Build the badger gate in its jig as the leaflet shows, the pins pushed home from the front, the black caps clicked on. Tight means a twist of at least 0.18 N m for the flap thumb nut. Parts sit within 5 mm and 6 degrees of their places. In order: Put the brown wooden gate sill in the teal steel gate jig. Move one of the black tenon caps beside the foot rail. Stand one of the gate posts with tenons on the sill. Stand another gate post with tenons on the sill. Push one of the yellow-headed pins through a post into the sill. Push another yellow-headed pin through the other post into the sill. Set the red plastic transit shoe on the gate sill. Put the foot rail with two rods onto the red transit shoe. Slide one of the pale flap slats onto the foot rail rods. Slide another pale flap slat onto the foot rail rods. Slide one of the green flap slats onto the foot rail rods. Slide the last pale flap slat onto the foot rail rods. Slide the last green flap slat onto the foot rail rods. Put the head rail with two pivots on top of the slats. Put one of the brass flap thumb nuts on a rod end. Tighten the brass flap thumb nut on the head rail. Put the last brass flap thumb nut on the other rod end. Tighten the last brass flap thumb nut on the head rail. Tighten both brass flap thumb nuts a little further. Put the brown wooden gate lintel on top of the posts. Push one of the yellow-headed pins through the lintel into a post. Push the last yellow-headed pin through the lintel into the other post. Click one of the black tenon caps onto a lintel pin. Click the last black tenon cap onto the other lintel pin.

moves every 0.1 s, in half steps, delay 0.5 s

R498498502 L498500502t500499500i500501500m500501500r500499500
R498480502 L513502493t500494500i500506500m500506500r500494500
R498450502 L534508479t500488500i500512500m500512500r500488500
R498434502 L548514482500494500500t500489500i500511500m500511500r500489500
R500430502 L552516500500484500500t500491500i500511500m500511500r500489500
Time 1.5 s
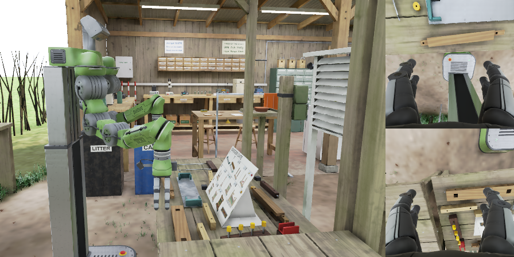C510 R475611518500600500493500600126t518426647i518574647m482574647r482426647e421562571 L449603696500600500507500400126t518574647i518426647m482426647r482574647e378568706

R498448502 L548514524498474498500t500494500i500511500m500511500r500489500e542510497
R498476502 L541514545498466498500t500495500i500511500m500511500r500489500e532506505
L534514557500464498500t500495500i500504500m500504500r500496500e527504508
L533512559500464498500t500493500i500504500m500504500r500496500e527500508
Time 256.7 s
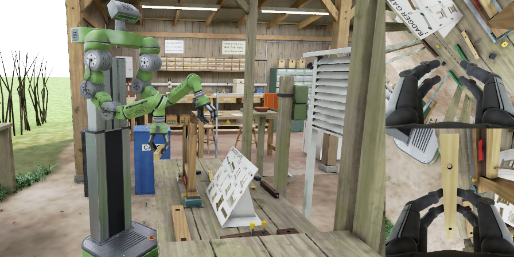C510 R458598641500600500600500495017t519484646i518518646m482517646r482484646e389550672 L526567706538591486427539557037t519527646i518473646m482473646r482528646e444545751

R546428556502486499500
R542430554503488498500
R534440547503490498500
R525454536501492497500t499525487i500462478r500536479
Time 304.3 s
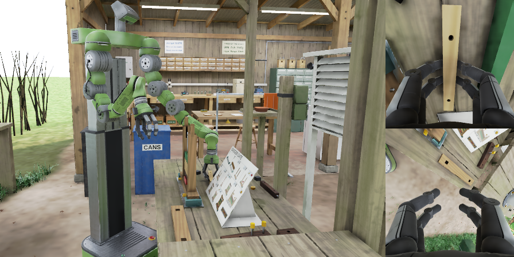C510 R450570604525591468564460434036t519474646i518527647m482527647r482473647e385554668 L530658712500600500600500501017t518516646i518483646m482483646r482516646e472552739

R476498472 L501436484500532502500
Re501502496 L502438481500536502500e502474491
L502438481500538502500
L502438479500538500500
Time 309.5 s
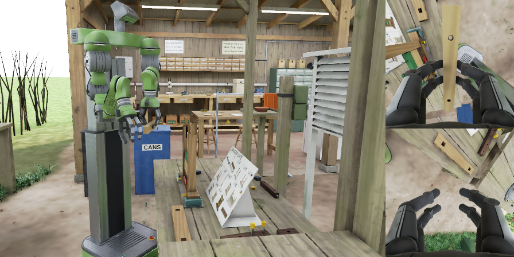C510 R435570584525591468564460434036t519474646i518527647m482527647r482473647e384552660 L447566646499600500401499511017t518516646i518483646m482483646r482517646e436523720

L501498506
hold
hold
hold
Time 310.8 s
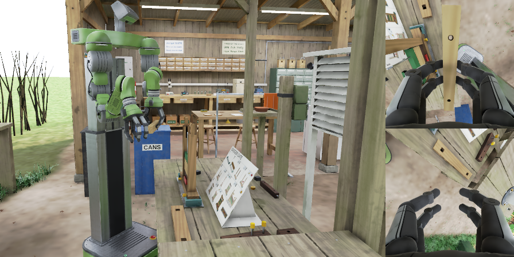C510 R445570587528591470567459438036t519474646i518527647m482527647r482473647e391552660 L453565650500600500400500505017t518516646i518483646m482483646r482517646e440523724

hold
hold
hold
hold
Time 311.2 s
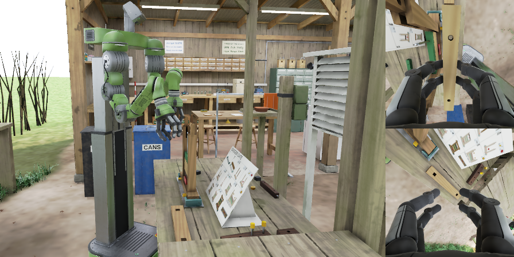C510 R480570600531592475577460450036t519474646i518527647m482527647r482473647e412552663 L478566664499600500401499488017t518517646i518483646m482483646r482517646e450523733

hold
hold
R500498506
hold
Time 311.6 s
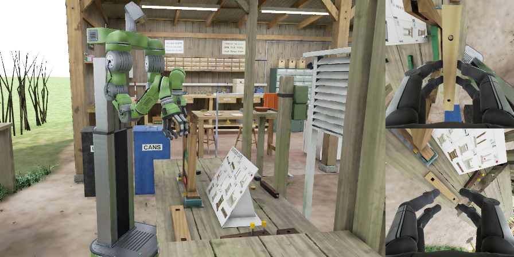C510 R484569603533591476578459453036t519474646i518527647m482527647r482473647e416552664 L479565667500600500401500485017t518517646i518483646m482483646r482517646e451523735

hold
hold
E486500
E458500
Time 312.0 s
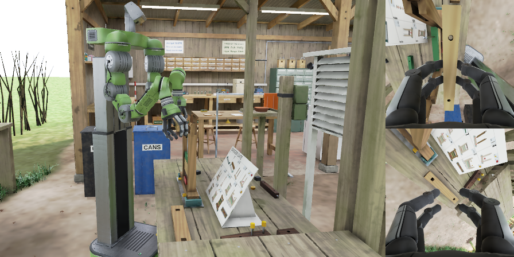C510 R485570603532592476578460453036t519474646i518527647m482527647r482473647e416552664 L481566666499600500401499485017t518517646i518483646m482483646r482517646e451523735

E425500
R500498504 E401500
E394500
E409500
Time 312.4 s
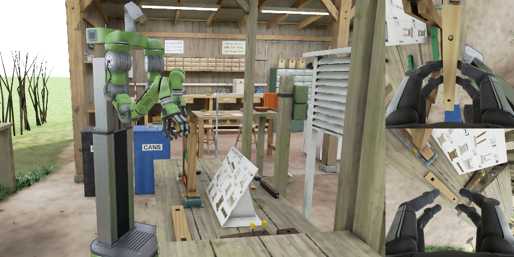C510 R484570603533591476578460453036t519474646i518527647m482527647r482473647e416552664 L480566666500600500401500485017t518517646i518483646m482483646r482517646e451523735

E440500
hold
hold
hold
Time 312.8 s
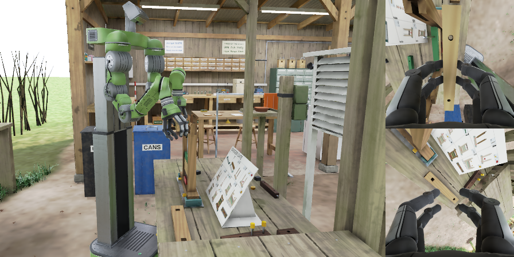C510 R485570603532591476578460453036t519474646i518527647m482527647r482473647e416552664 L480566666500600500401500485017t518517646i518483646m482483646r482517646e451523735

hold
hold
hold
L509498504
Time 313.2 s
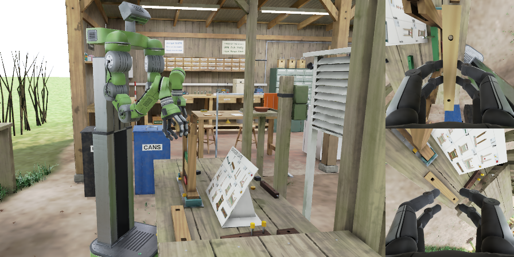C510 R484570603532591476578460453036t519474646i518527647m482527647r482473647e416552664 L480566666500600500401500485017t518517646i518483646m482483646r482517646e451523735

L523500508
L534500510499500498500
L543500510
L548500511498500497500
L544502512
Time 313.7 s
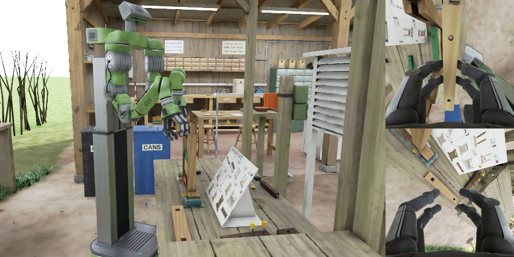C510 R485570603532591476578460453036t519474646i518527647m482527647r482473647e416552664 L480566666500600500401500485017t518517646i518483646m482483646r482517646e451523735

L536500509
L526500508499500498500
L513500506
hold
